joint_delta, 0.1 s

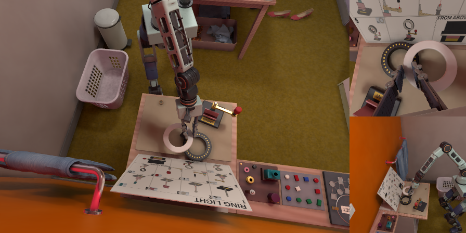R joints 16 36 21 106 -45 17 40, 638 1 877, 46 -1 -89, -2 -100 0, 24. Torso joints 319. Base. Camera 831 -93 1648, -35 5 -94, 20 98 -2

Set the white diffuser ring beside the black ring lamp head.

R487530539453509524456492 B500500500
